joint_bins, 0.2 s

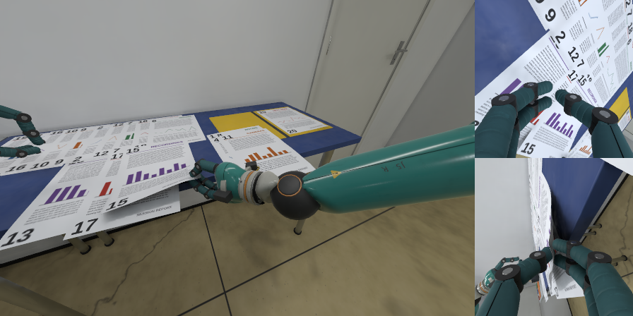R joints 64 33 -92 90 -51 -24 -63, 483 99 786, 52 80 -31, -16 -27 -95, 0, tips 0 -7 147, 12 7 147, -12 6 148. L joints 35 90 -41 97 -88 41 -4, 500 457 867, 47 -18 -86, 81 -29 50, 3, tips 0 10 145, 12 -10 147, -12 -10 147. Torso joints 473. Base. Head 0 35. Camera 196 0 1042, 82 0 -57, 0 -100 0

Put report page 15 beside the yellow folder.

165 132 110 148 184 116 108 0 128 128 128 128 128 128 128 128 128 128 128 128 128 128 128 128 5 128 128 128 128 128 128 128 128 128 128 128 128 128 128 128
